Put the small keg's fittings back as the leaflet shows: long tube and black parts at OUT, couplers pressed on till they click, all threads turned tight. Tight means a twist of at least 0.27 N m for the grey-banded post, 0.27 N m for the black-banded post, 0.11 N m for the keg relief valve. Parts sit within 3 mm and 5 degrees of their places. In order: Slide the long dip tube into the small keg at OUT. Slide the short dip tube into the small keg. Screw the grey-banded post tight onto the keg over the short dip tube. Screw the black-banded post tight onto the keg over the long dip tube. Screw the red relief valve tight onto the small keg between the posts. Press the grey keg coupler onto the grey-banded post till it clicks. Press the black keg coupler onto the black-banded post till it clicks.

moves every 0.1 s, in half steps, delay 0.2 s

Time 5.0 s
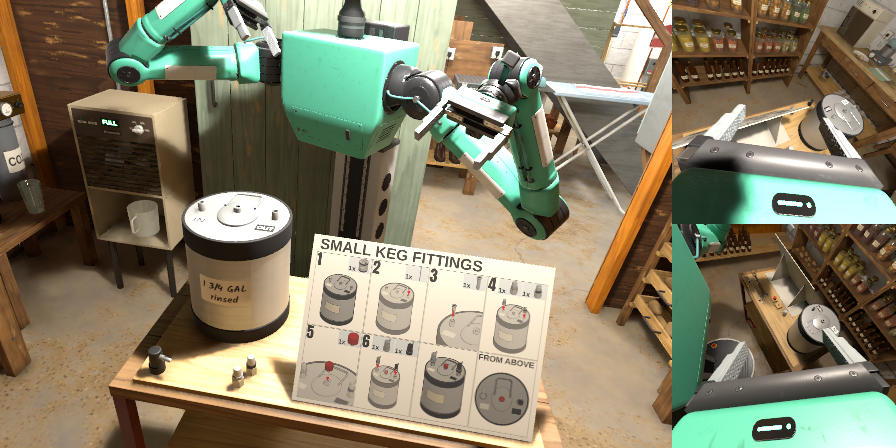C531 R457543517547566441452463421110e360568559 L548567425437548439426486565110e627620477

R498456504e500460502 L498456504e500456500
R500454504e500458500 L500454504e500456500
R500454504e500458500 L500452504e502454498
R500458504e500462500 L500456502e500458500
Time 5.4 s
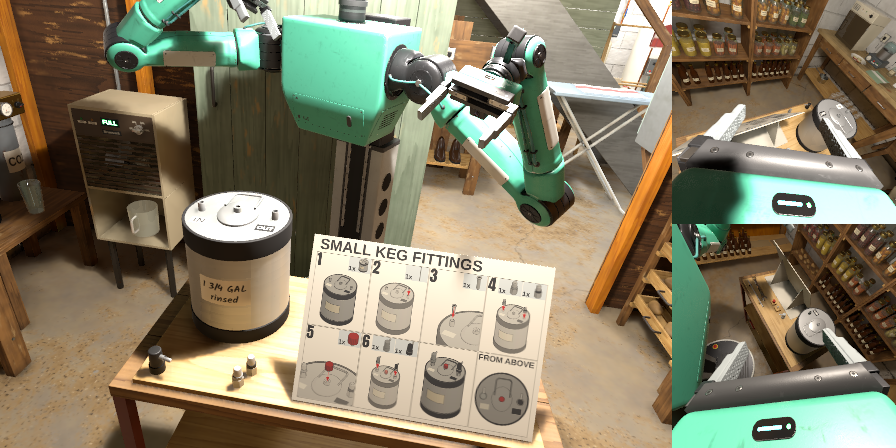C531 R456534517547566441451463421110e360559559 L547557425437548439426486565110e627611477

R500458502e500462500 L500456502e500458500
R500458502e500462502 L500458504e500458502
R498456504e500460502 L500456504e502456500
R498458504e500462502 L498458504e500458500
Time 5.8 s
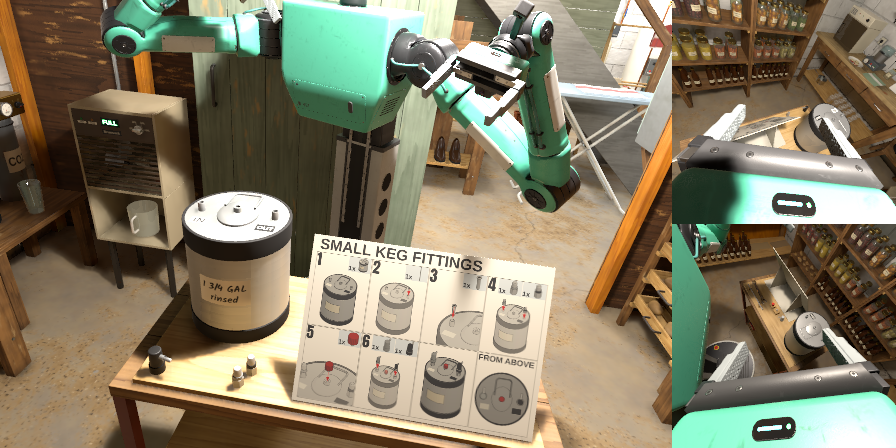C531 R457525517547566441452463421110e360549559 L548548425437548439426486565110e627602477

R500458504e500462500 L498456502e500458498
R500458504e500462500 L500456502e500458498
R500458504e500462500 L500458504e500460500
R500458504e500464502 L500458504e500460502
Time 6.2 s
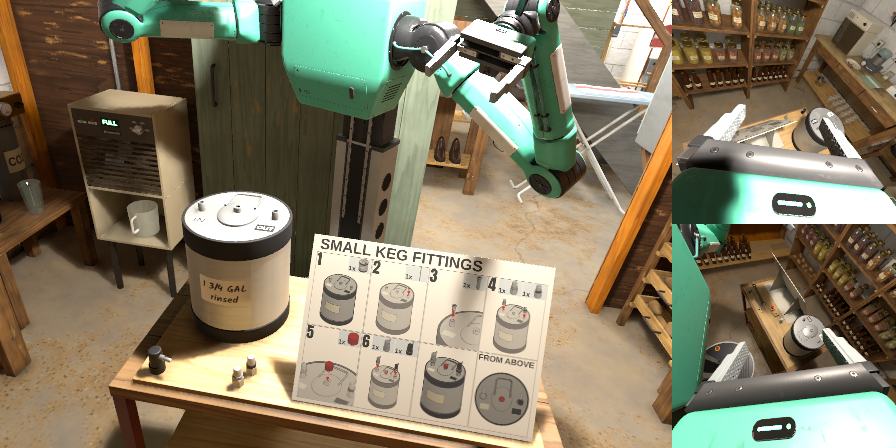C531 R456516517547566441451463421110e360540559 L547539425437548439426486565110e627592477

R500458504e500462500 L500456504e500458500
R498456504e500460500 L500454504e502456498
R498458502e500462502 L500458504e502458500
R500460502e500464502 L500460502e500462502
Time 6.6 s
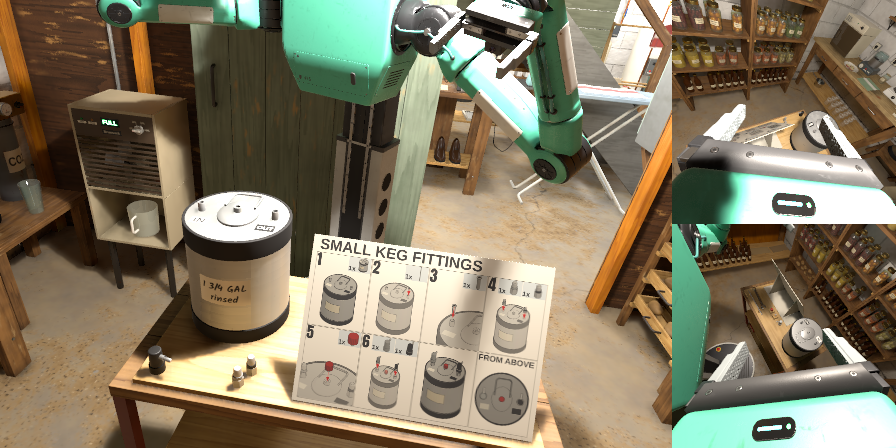C531 R457506517547566441452463421110e360531559 L548530425437548439426486565110e627584478

R500458504e500462500 L498458502e500458500
R500456504e500462500 L498456504e500456498
R500460504e500464502 L500458504e500460500
R500466504e498470504 L500464504e499466506
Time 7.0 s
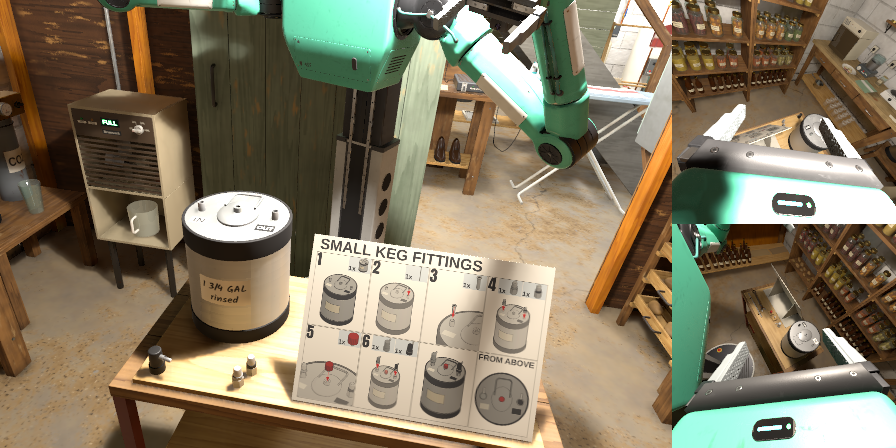C531 R456497517547566441452463421110e360522559 L547521425437548439426486565110e627574478

R498474504e498478504 L500474504e497474508
R498484504e498486502 L498482504e498484504
R500492504
hold
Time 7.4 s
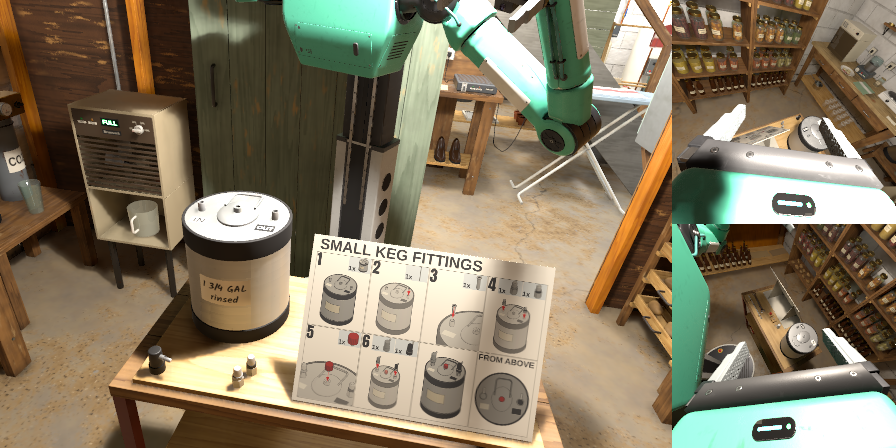C531 R456491517547566441451463421110e359514560 L548514425437548439426486565110e626567479

hold
hold
hold
L502514504501500494500
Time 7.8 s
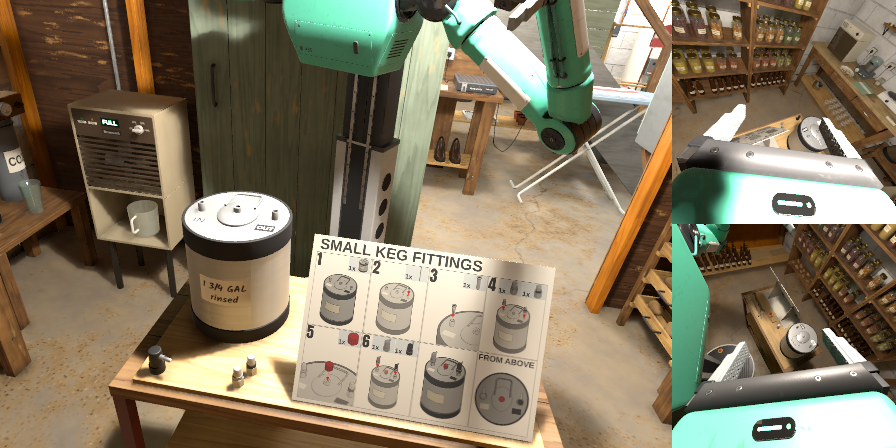C531 R456491517547566441451463421110e359514560 L547514425437548439426486565110e626566479

L502538500502502484491
L504570496503504471500
L506596495506504463484
L506610497507506459500
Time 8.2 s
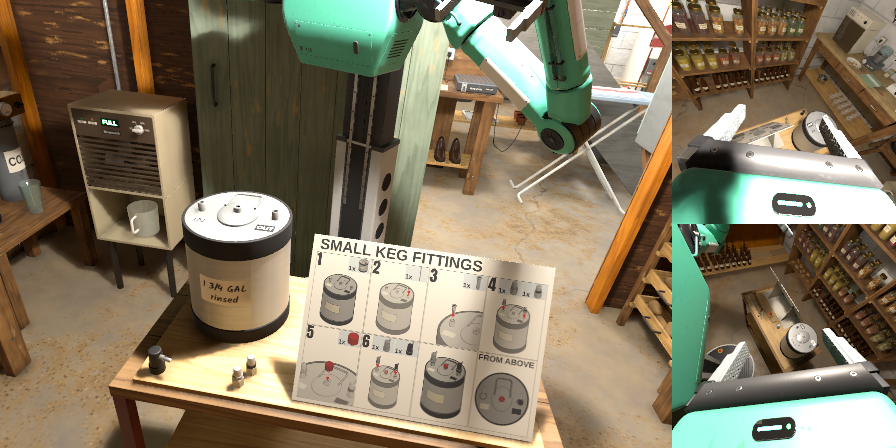C531 R456491517547566441451463421110e359513560 L548520425441554440425491566102e627567480

L504614504507508457493
L501614510507510457500
L500612516505512459493
L499610522505512459500
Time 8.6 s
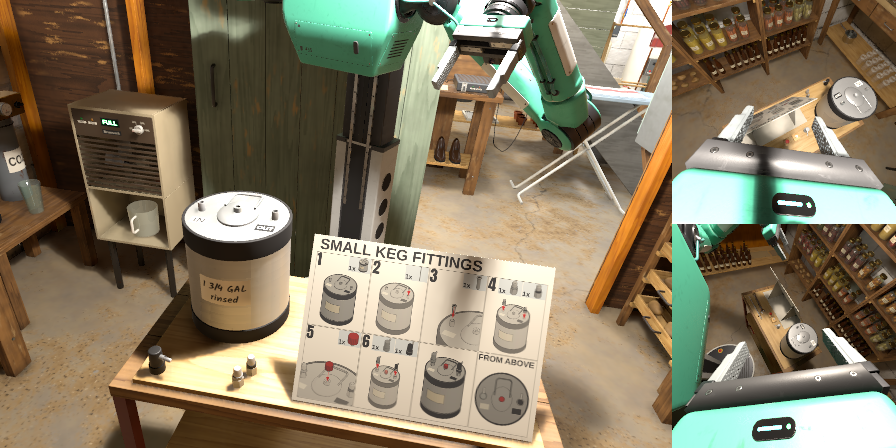C531 R457491517547566441451463421110e359513560 L549545424458573446429511570087e631567487

L497610527508514461493
L495608527508516461500
L495608529508516463493
L495606531510516465500
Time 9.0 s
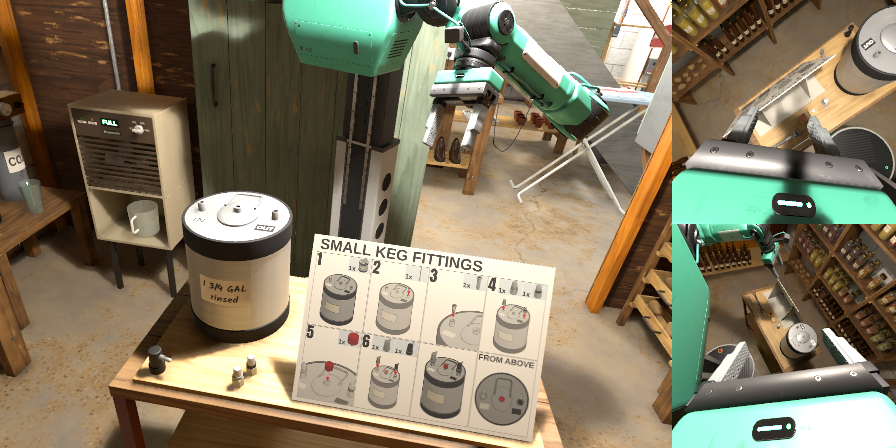C531 R456491517547566441451463421110e359513560 L548570428477585454443527578073e636563491

L493606531510516465493
L494604533512518464500
L494606535512518464494
L494606535514518466500
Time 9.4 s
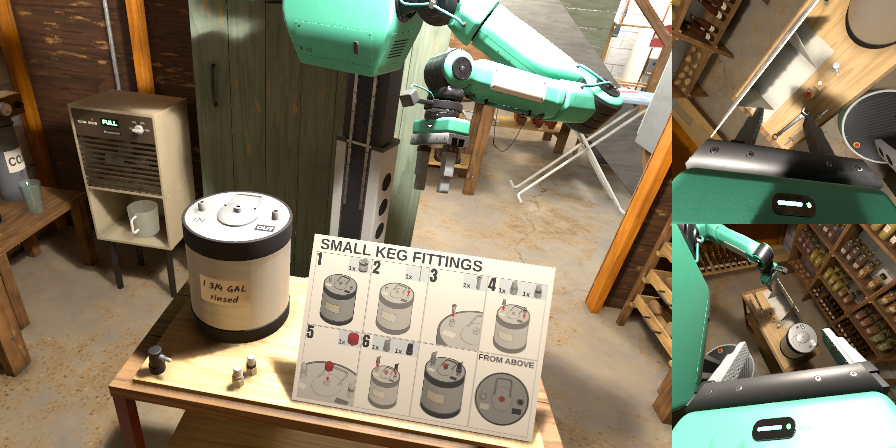C531 R456491517547566441451463421110e359513560 L546594434496592461462535586059e637556485

L492604537514518466493
L492604537516518468500e447548478
L492602537518518468493e449528462
L492602535518518468500e444520454
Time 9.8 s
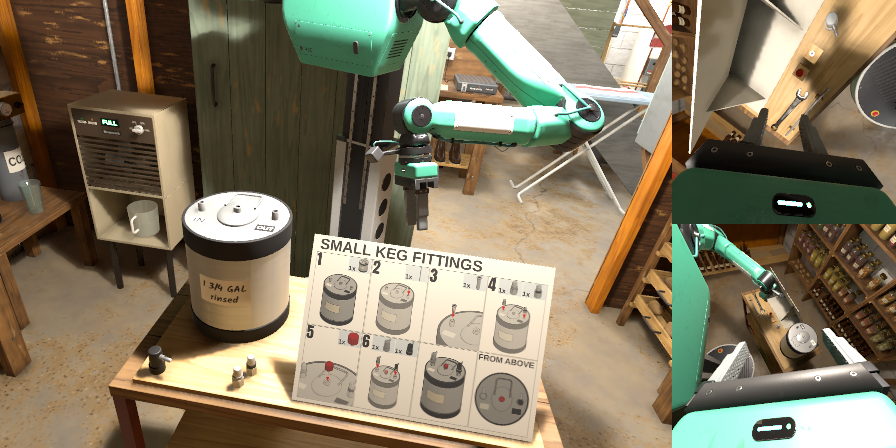C531 R456491517547566441451463421110e360513559 L545618441516594470483532593046e628565480

L490602535521518469493e436522455
L490602537523518469500e428524456
L488596538523518469496e423526457
L486580536523514473500e423522461
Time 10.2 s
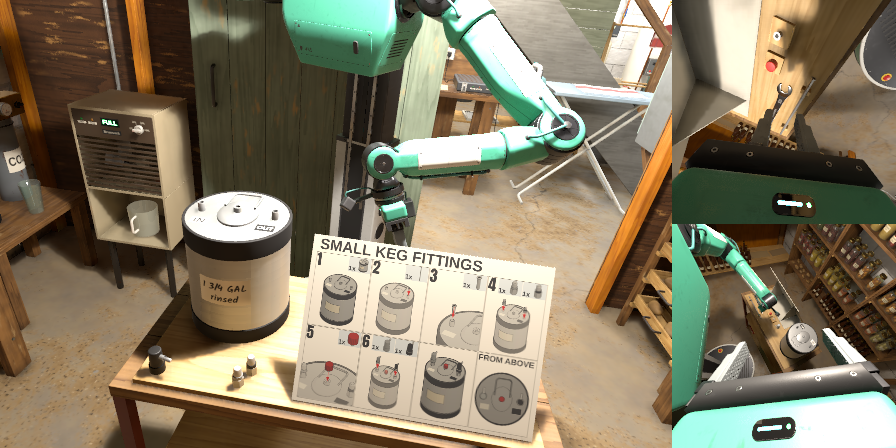C531 R456491517547566441451463421110e359513559 L543641448536591481503520598032e615571471

L487560530524510477500e430516466
L498540516515506486500e457504477
L507524505e484496488
L508510501e499496494
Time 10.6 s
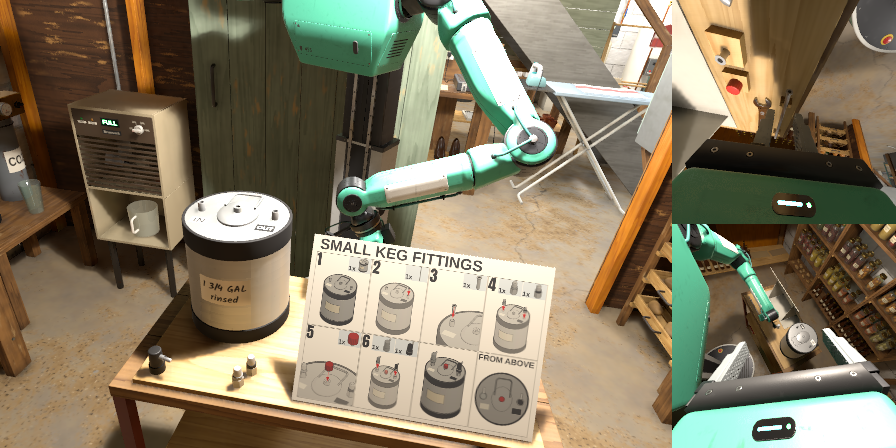C531 R456491517547566441451463421110e359513559 L540657455552585491515501599028e599576462

L506502501
hold
hold
hold
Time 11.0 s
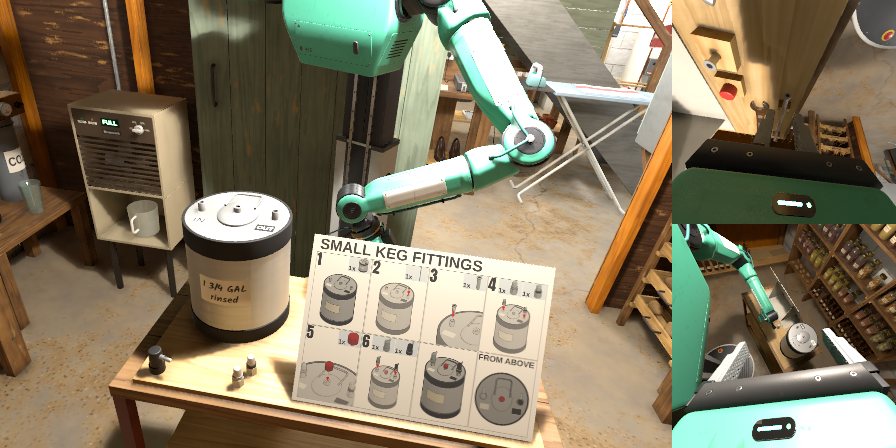C531 R456491518547566441451463421110e360513559 L541660455552585491516501599028e598575460

hold
L500498504
hold
hold
L500498502
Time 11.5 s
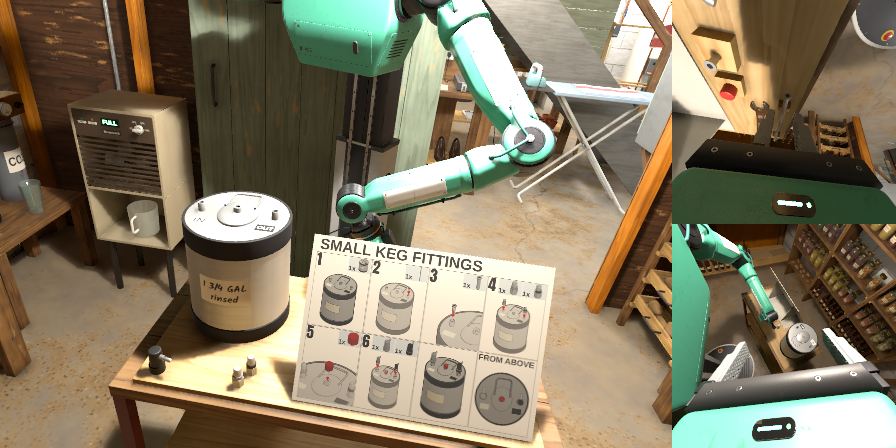C531 R456491517547566441451463421110e360513559 L541660455552585491516501599028e598575461

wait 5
L506512501502500500500
L512526501
L518540500
L524546497
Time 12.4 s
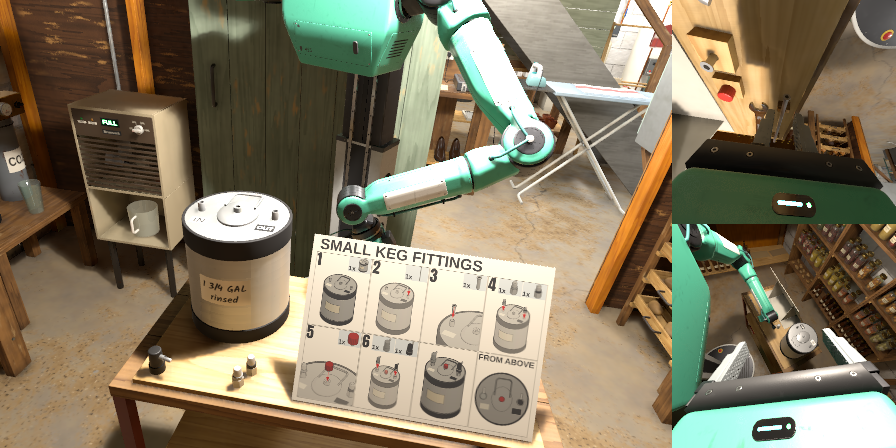C531 R456491518547566441451463421110e360513559 L542661455553585492516500599028e598575461

L520536498
L512518499
L506506501
hold
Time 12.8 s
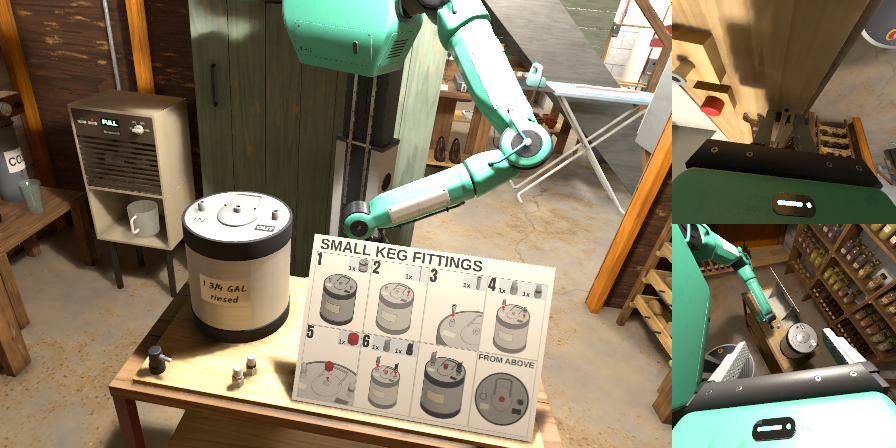C531 R456491517547566441451463421110e360513559 L546670454553585492516500599028e598577462

hold
L500498502500500500472
hold
hold
hold
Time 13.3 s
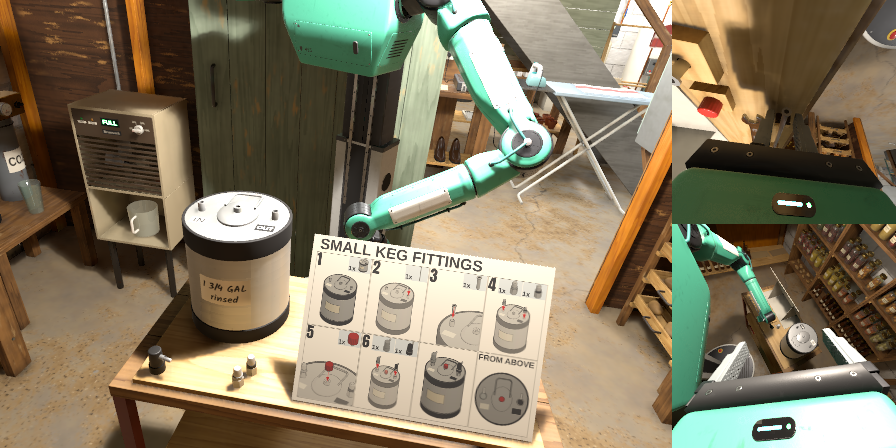C531 R456491517547566441451463421110e360513559 L546670454553585492516500599020e598577463

hold
hold
L500482500
L498462500500500502500
L486436498501500508500
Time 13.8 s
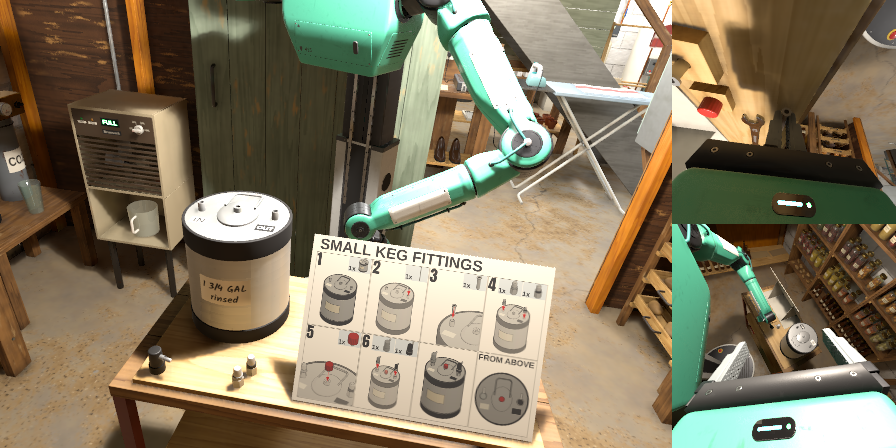C531 R456491517547566441451463421110e360513559 L546670454553585492516500599007e598577463

L473414495502500514500
L463402492502500518500
L457400491502498520500
L454402489502498520500
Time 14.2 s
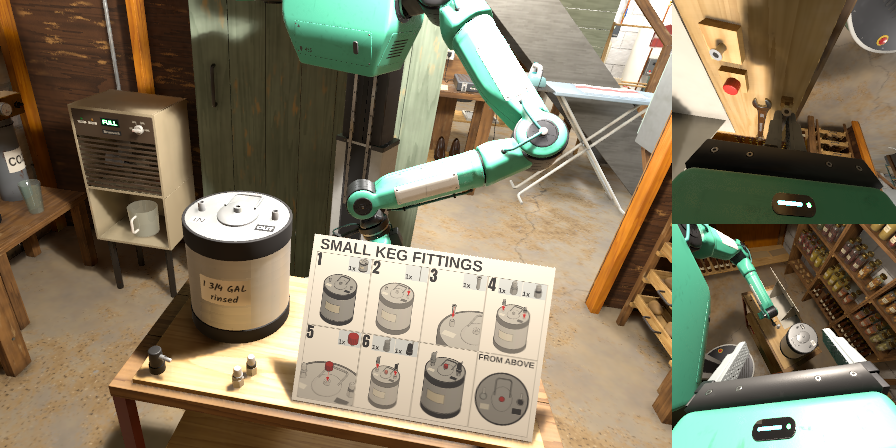C531 R456491517547566441451463421110e360513559 L542655453545589492516500599007e603571460

L454402489503500522500
L454400489501500524500
L453400491503498524500
L451402492503498526500
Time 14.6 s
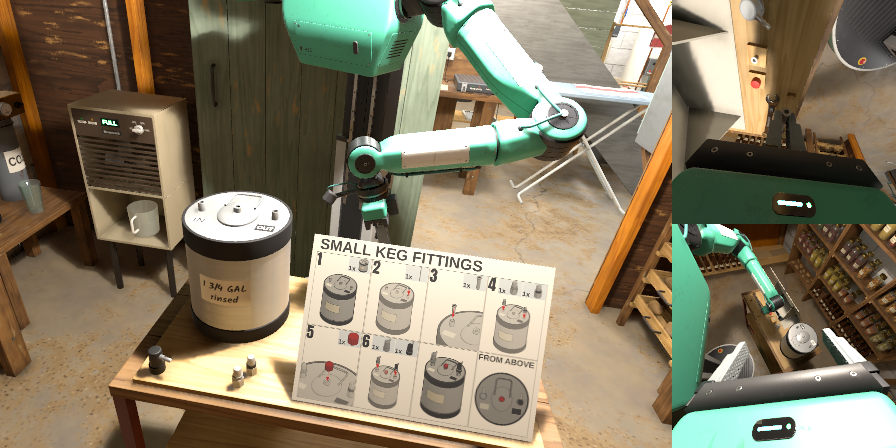C531 R456491517547566441451463421110e360513559 L532633450530595494515502599007e607563456

L448402490503498528500
L448402488504498532500
L446402488502498534500
L444402488502498538500
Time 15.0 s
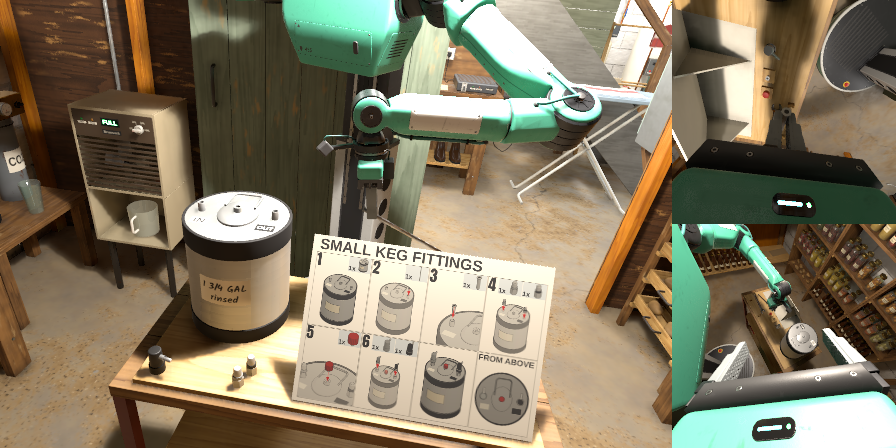C531 R456491517547566441451463421110e360513559 L521612448510599496513503599007e609556453

L440402489505500540500
L438402487505498544500
L436402485505498548500
L436402487506498550500
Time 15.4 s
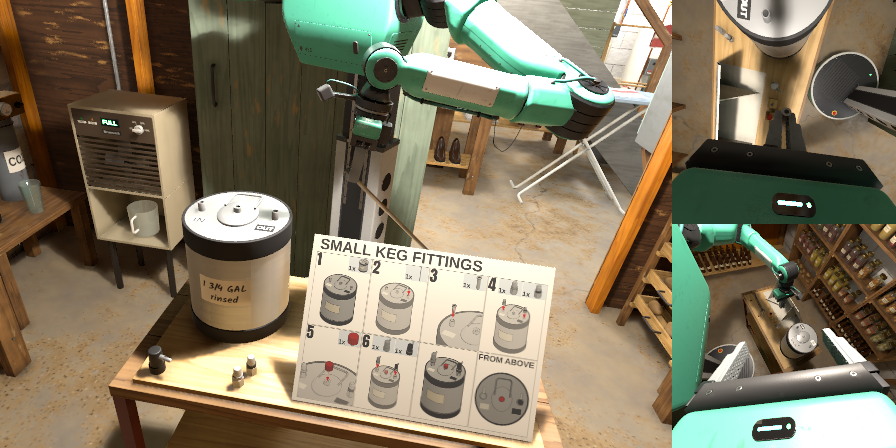C531 R456491517547566441451463421110e360513559 L508590444481598499511504599007e611550451

L434402485506498550500
L432402486506498550500
L430404486505498548500
L428406484505498546500
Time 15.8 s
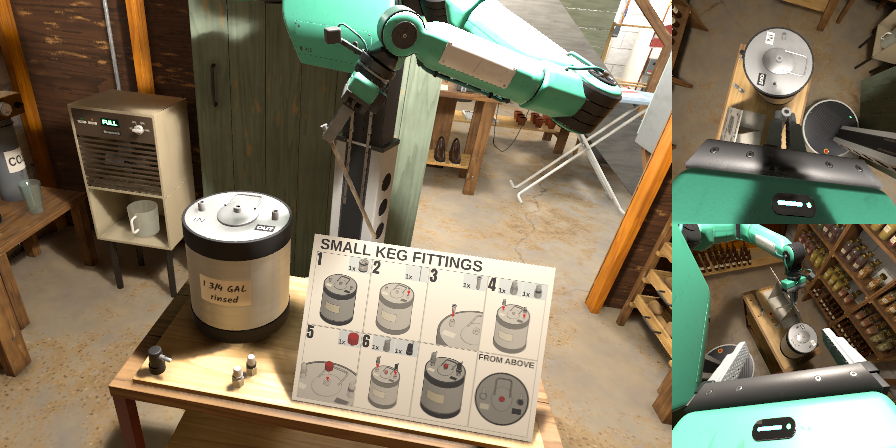C531 R456491517547566441451463421110e360513559 L494569441447585502508503600007e613547450

L426410484505498544500
L432426486504498538500
L442450489506500532500
L467484494502500520500
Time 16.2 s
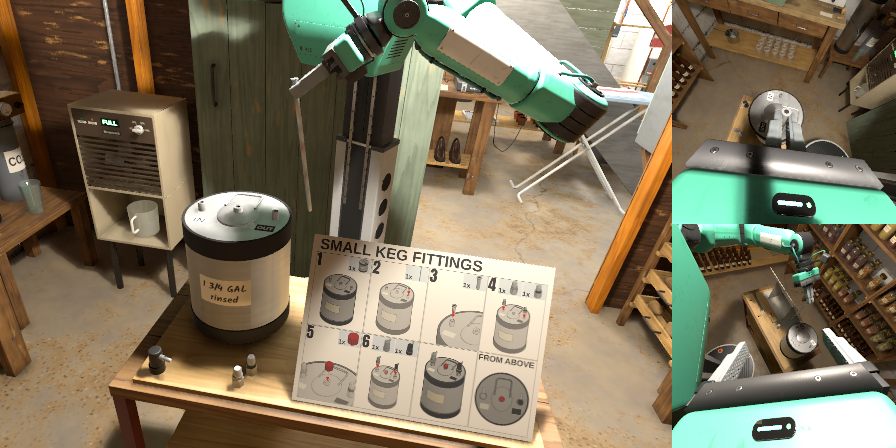C531 R456491517547566441451463421110e360513559 L478549437422563504506501600007e607551448

L490510499
L500510504
hold
L500500504
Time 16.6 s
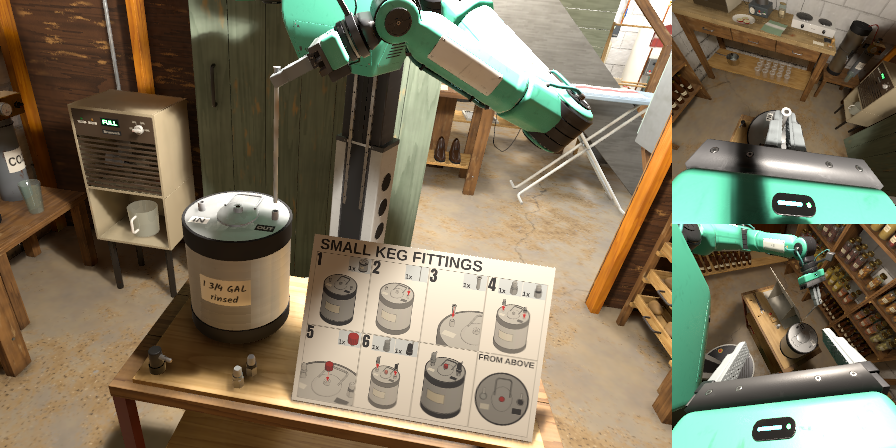C531 R456491517547566441451463421110e359513559 L472547435415553505506500600007e602556448

hold
hold
hold
hold
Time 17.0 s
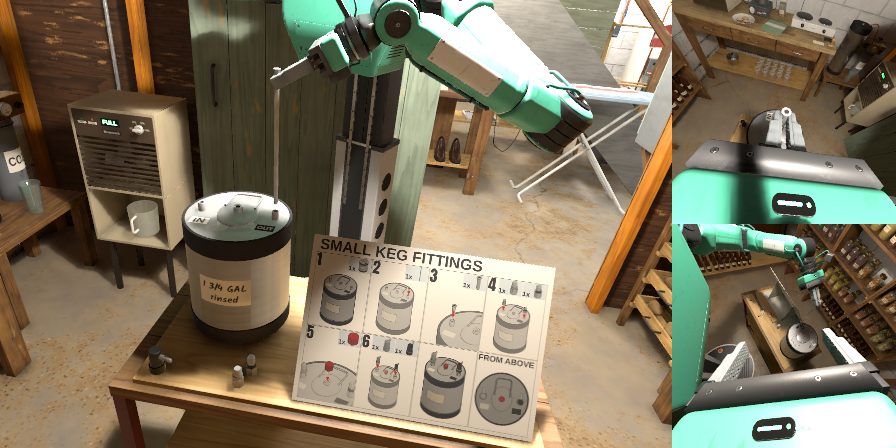C531 R456491517547566441451463421110e360513559 L472548435416553505506500600007e602556449

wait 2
L500500502
L500504502
L500508502
L500510500
L500508502
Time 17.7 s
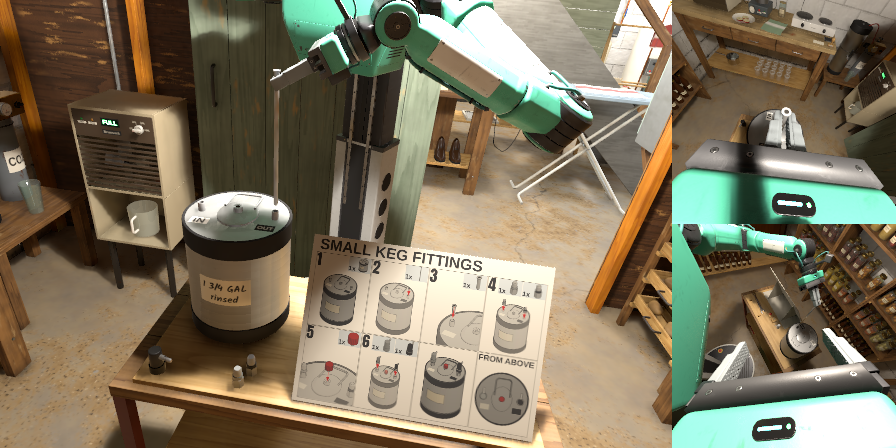C531 R456491517547566441451463421110e360513559 L472548435416553505506500600007e602556449

L500508502
L502508504
L502508504
L500508502
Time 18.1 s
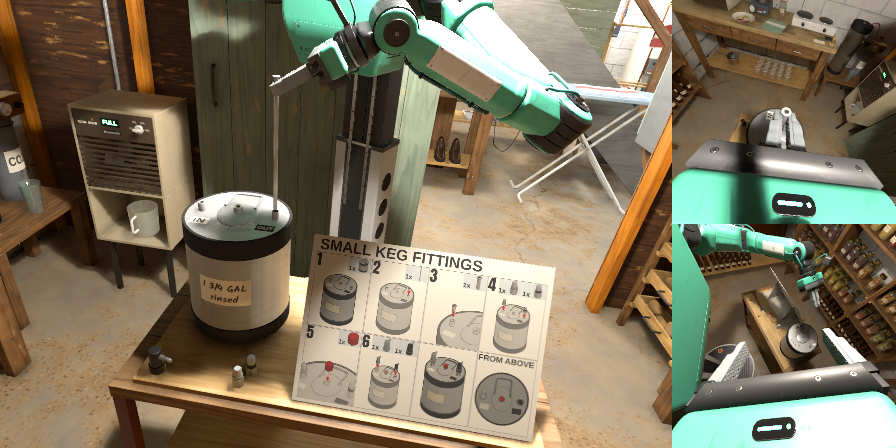C531 R456491517547566441451463421110e360513559 L472551435416553505506500600007e603557449

L500508502
L500506502
hold
hold
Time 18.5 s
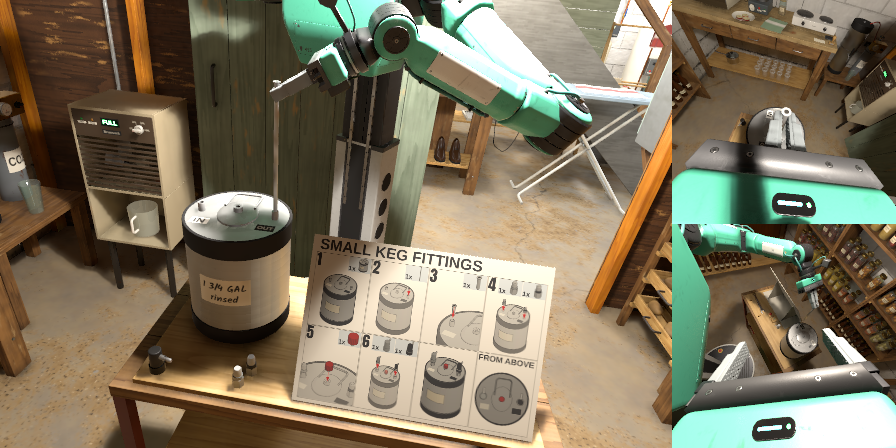C531 R456491517547566441451463421110e360513559 L472553435415553505506500600007e603558450

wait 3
L502498504
hold
hold
L500498504
hold
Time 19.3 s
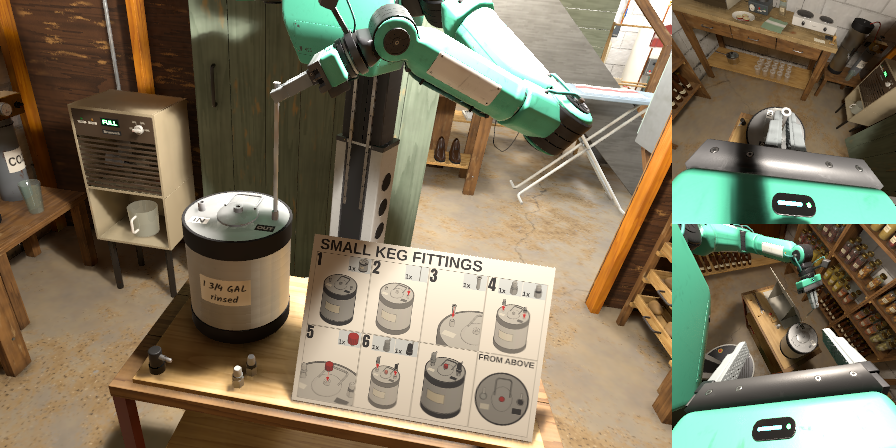C531 R456491517547566441451463421110e360513559 L472553435415553505506501600007e604558451

L500500504
L500514504
L500532502
L502550502
L502564502
L500570502
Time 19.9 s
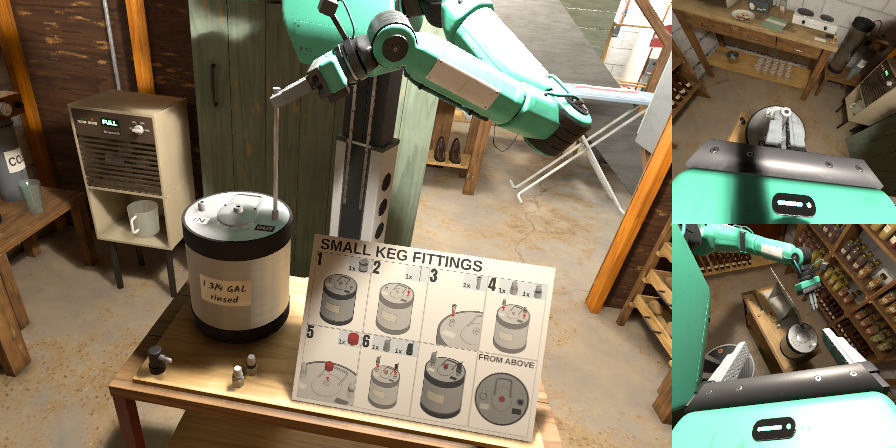C531 R456491517547566441451463421110e360513559 L472557435415553505506501600007e604559452

L500570502
L500570502
L502572502
L502572502
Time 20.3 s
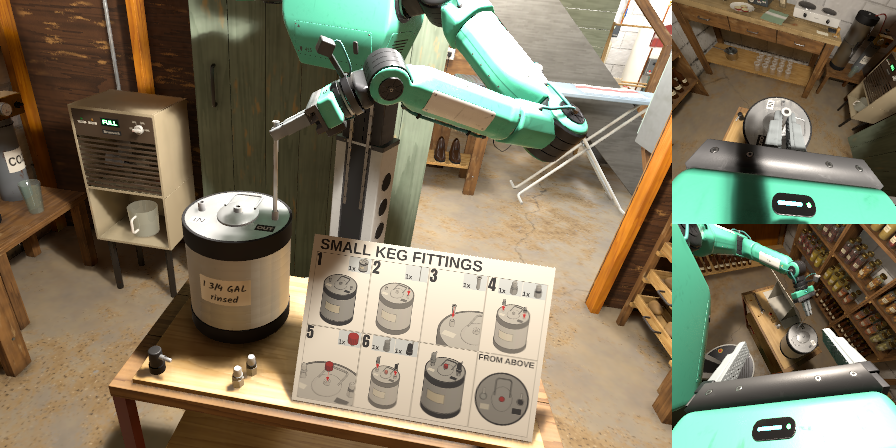C531 R456491517547566441451463421110e360513559 L472572435415553505506500600007e606564456

L500572502
L500572502500498500500
L502570502
L502564502500500500500
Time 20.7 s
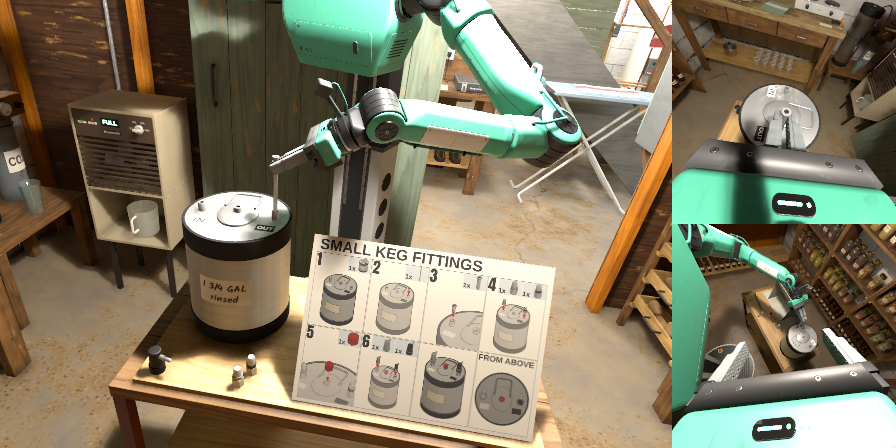C531 R456491518547566441451463421110e360513559 L472588435415553505507500600007e607569461

L500556500
L500540500
L502524500
L502510500
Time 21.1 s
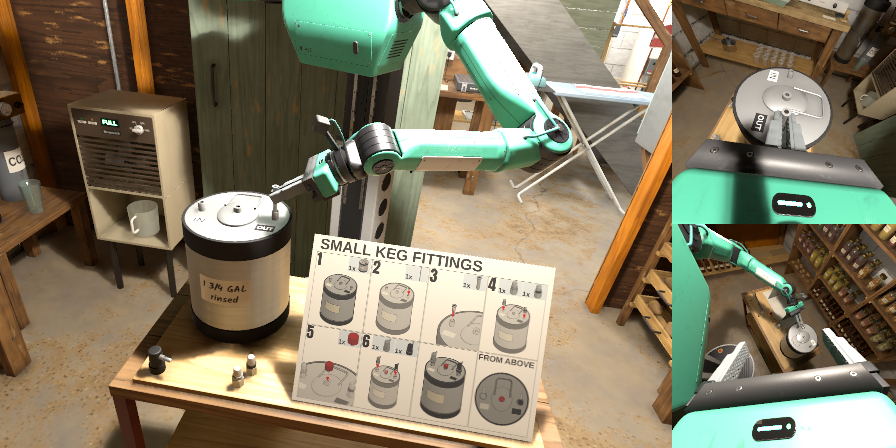C531 R456491518547566441451463421110e360513559 L472602435415553506506500600007e606574465

hold
hold
L502496500500500500517
hold
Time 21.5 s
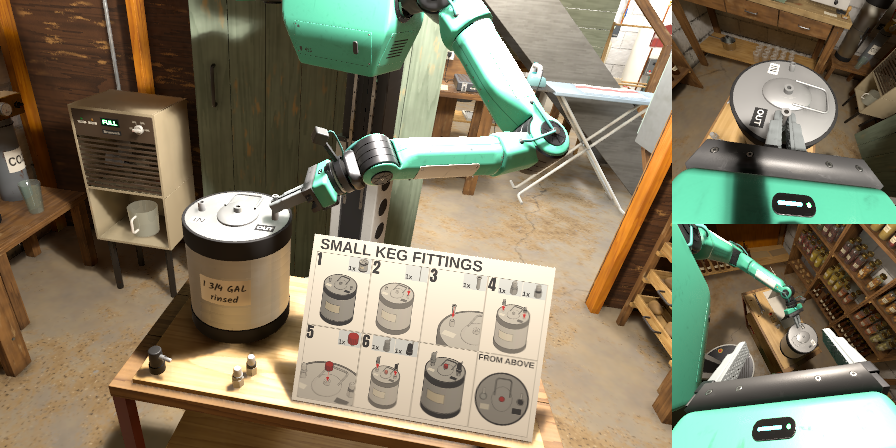C531 R456491518547566441451463421110e360513559 L472606435415553506506500600007e606575466

hold
hold
hold
hold
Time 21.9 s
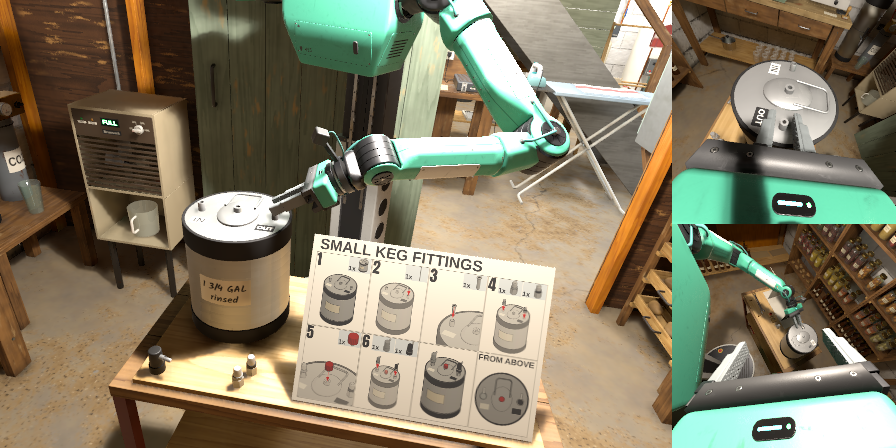C531 R456491517547566441451463421110e360513559 L472606435415553506506500600024e606575466

hold
hold
L510486503498498498500
L524476501497496494500
L542486501491492475500
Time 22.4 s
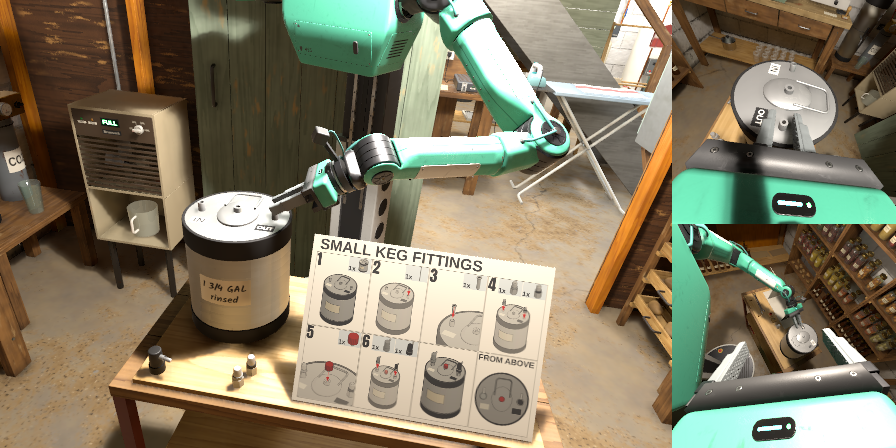C531 R456491517547566441451463421110e360513559 L472606435415553505506500600024e606574466

L559506503485486457503
L570528500480478450500
L580548499480474448504
L587562500482474452500
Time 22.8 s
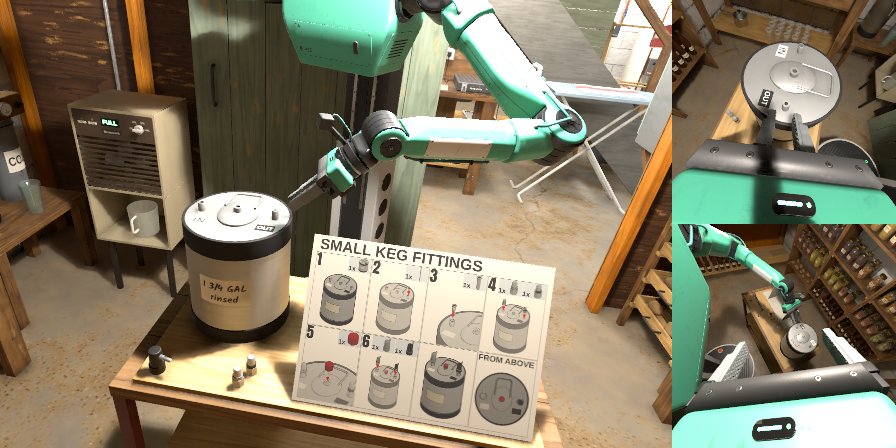C531 R456491517547566441451463421110e360513559 L483605435429570493499508600027e611568464

L593570499485476459500
L591578500492480469500
L585580500500484480500
L579582501507490493500
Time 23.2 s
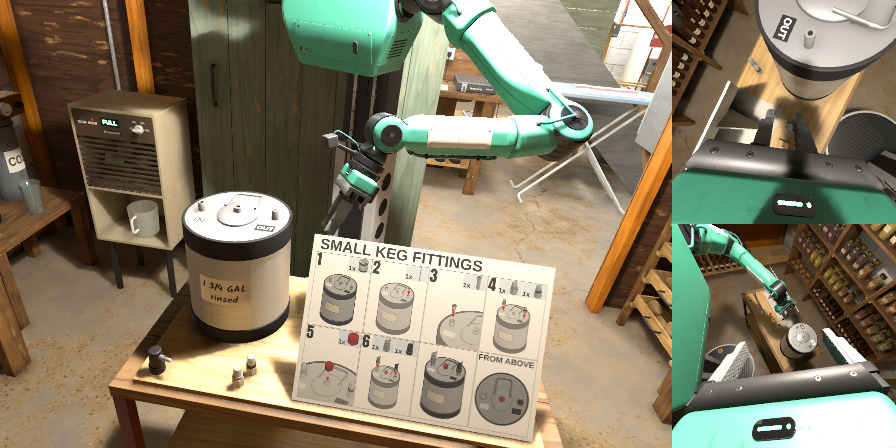C531 R456491517547566441451463421110e360513559 L502619434458587473485522596028e615567466

L573582502513496505503
L568582500518498514500
L560582499522500520500
L548576497520502518500
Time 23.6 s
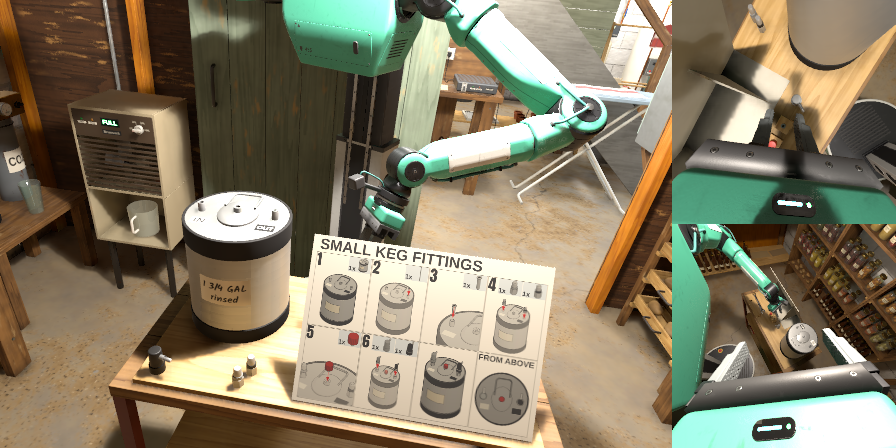C531 R456491517547566441452463421110e360513559 L518637434462590477480516597031e624563472

L532566496514502515500
L514548500507500507500
L500530502502500502500
L496514502
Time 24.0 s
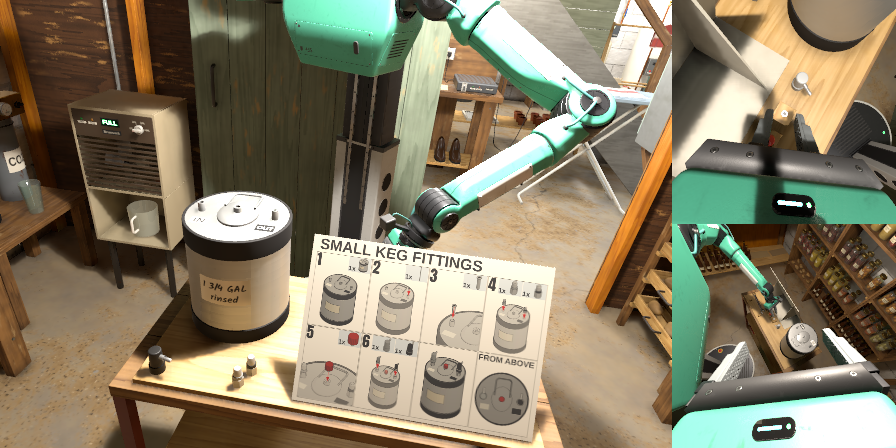C531 R457491517547566441451463421110e359513560 L528653433451587489479501598031e628559473

L498502502500500500500
hold
hold
hold
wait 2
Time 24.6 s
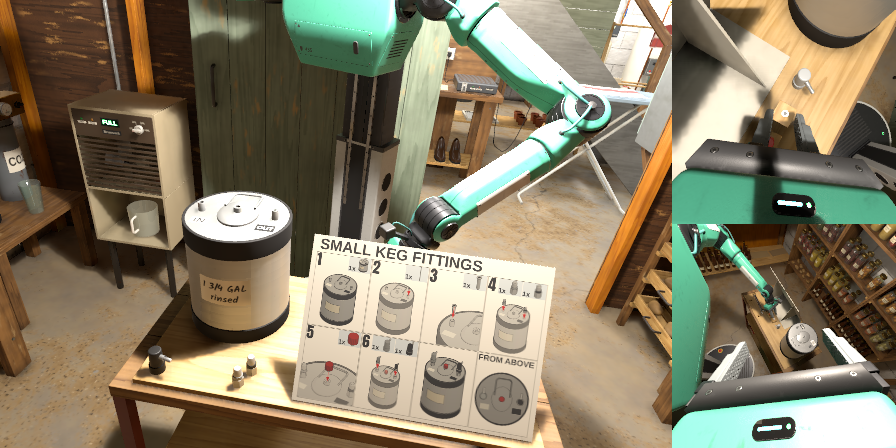C531 R457491517547566441452463421110e360513559 L527656433451587490479500598031e627561474

L496508502
L493518505
L489530505
L486536504
L488528501
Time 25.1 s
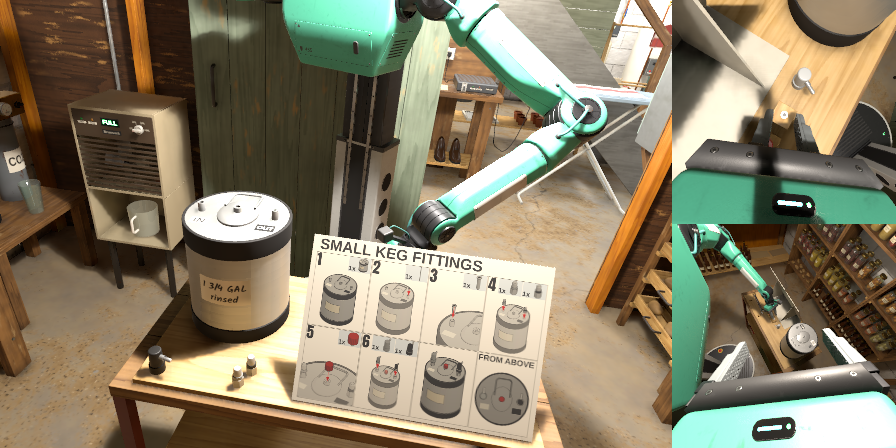C531 R456491517547566441451463421110e360513559 L526659434451587490479500598031e626563474

L494516501
hold
L500500502
L500498502500500500469
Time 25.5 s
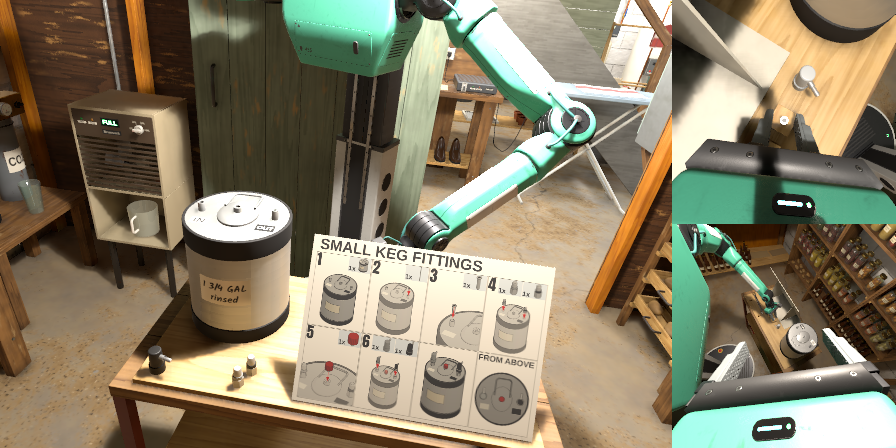C531 R456491517547566441451463421110e360513559 L524665433451587490480500598031e622568475

hold
L500498502
hold
hold
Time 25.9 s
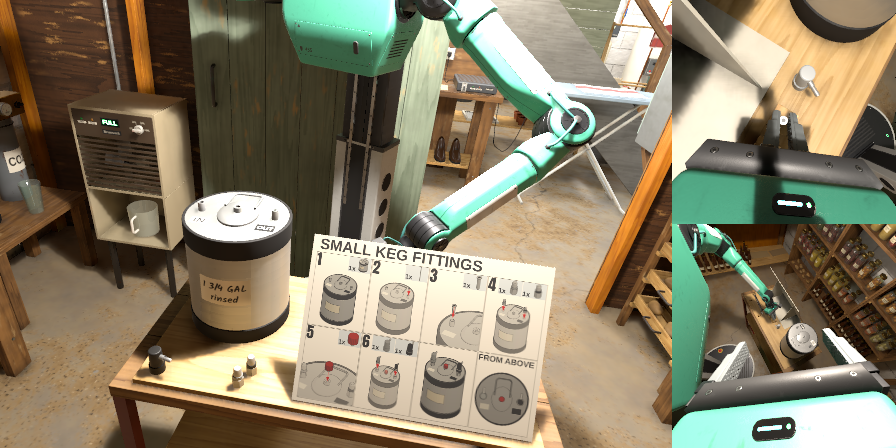C531 R456491517547566441452463421110e360513559 L524665433451587490480500598011e622568475

hold
L500482502
L498464502
L493438505
L483416510498498500500
L477402511498498498500
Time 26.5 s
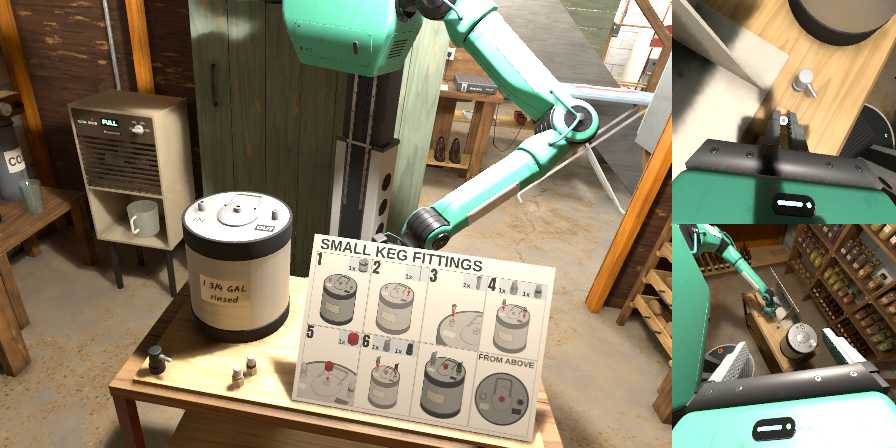C531 R456491517547566441451463421110e360513559 L524661433451587490479500598011e623566474

L473400511
L469398510498500500500
L467400510498498500500
L465402512
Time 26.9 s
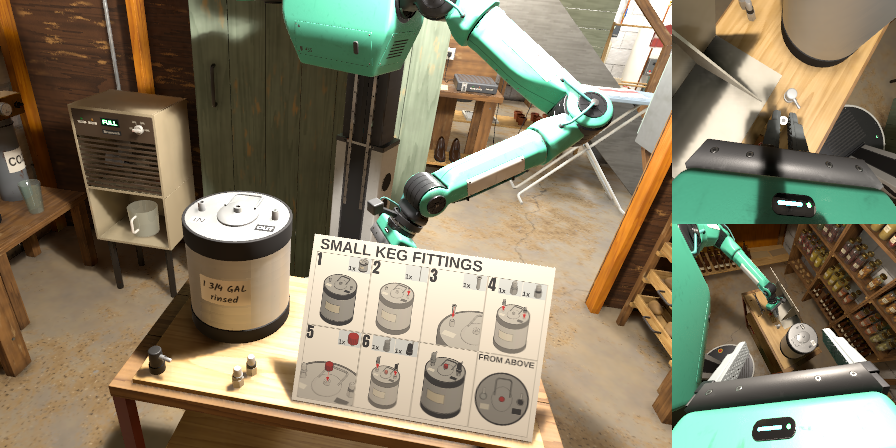C531 R457491517547566441451463421110e360513559 L519642435452587488478501598011e627559472

L461402511500498498500
L453408509500498498500
L445412508500498500500e460516470
L434418508500498500500
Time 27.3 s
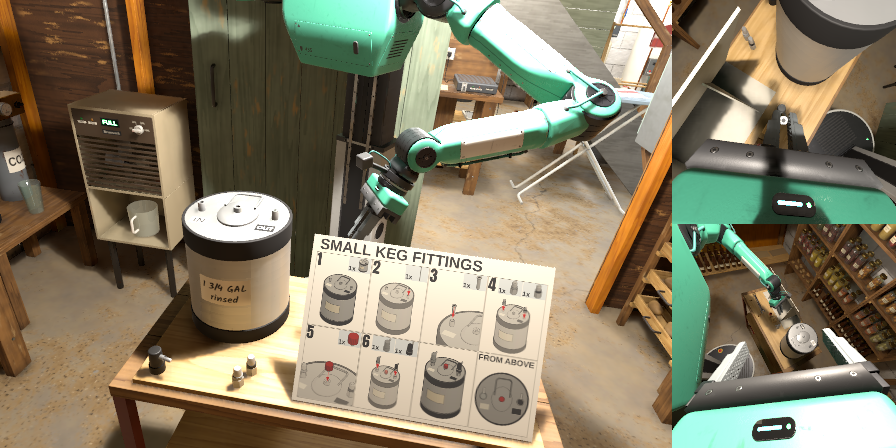C531 R457491517547566441451463421110e360513559 L512620436453587486477503597011e626556469

L426426506500496500500
L420436505
L414444504502498502500
L408452503502498502500
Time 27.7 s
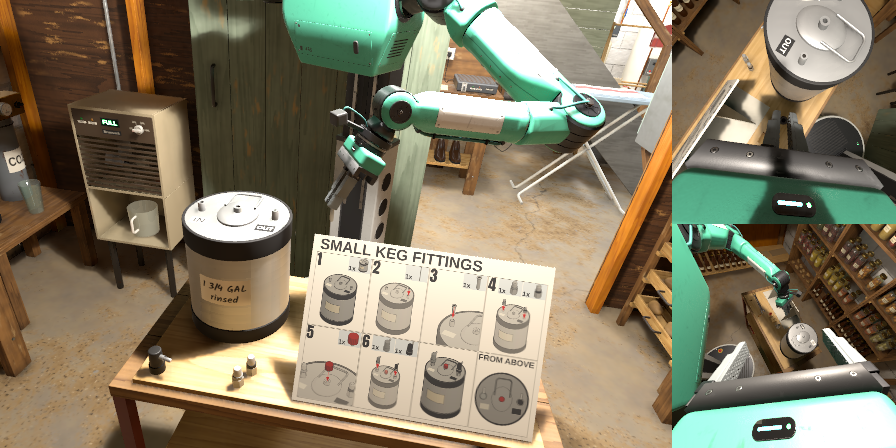C531 R456491517547566441451463421110e359513560 L498602437453587485474503597011e615562462

L404460503500496502500
L400472505
L400482505500498500500
L398492504500498502500
